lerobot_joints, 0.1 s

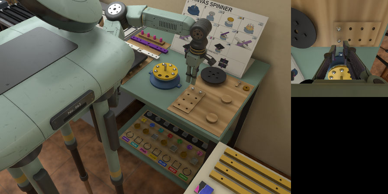R joints -37 110 79 116 67 91 9, 603 -176 73, 0 1 -100, -100 1 0, 20. Torso joints 618. Base. Camera -212 -548 836, 55 44 -71, 61 -79 -1
{"j1.pos": -36.6, "j2.pos": 110.0, "j3.pos": 79.2, "j4.pos": 115.7, "j5.pos": 67.2, "j6.pos": 91.0, "j7.pos": 9.3, "grip.pos": 17, "t1.pos": 617.9, "forward.pos": 0.0, "left.pos": 0.0, "turn_left.pos": 0.0}

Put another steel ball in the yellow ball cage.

{"j1.pos": -35.2, "j2.pos": 108.7, "j3.pos": 81.7, "j4.pos": 116.2, "j5.pos": 69.8, "j6.pos": 88.9, "j7.pos": 8.3, "grip.pos": 17, "t1.pos": 618.0, "forward.pos": -0.1, "left.pos": 0.1, "turn_left.pos": 0.0}
